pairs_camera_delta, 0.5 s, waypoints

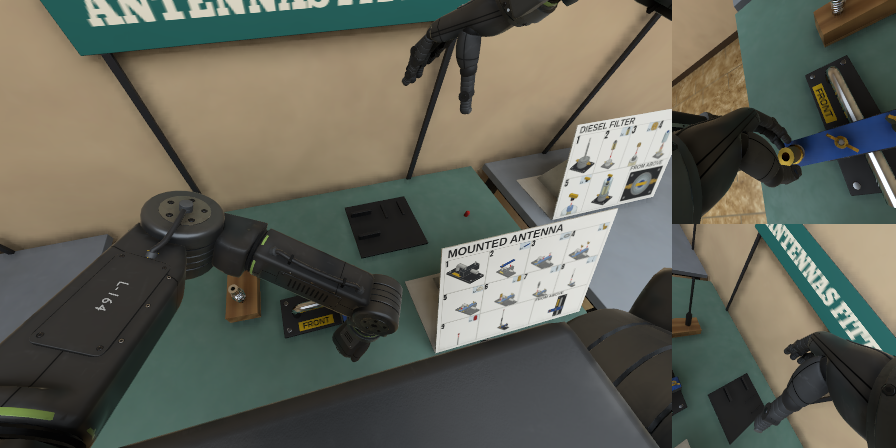R 140 -187 363, 0 58 82, -63 -64 45, 81, tips 13 -10 103, 18 89 104, 3 90 105, -11 90 102, -24 88 86. L 44 233 558, 34 31 89, 74 -67 -5, 30, tips 13 -18 104, 19 -60 105, 5 -60 105, -9 -34 53, -18 -33 47. Base. Head -14 55. Camera 709, 0 -57 -82

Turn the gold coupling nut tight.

R: position x=+0 y=+0 z=+0 thumb thumb_x=+0 thumb_y=+0 thumb_z=+0 | L: position x=+3 y=+1 z=+0 rotation rx=-0.1 ry=-33.8 rz=-49.0 grip=-1 thumb thumb_x=+0 thumb_y=-1 thumb_z=+1 index index_x=+1 index_y=+0 index_z=+1 middle middle_x=+0 middle_y=+0 middle_z=+0 ring ring_x=+0 ring_y=+0 ring_z=+3 little little_x=+0 little_y=+0 little_z=+1 | base forward=+0 left=+0 turn_left=+0.0
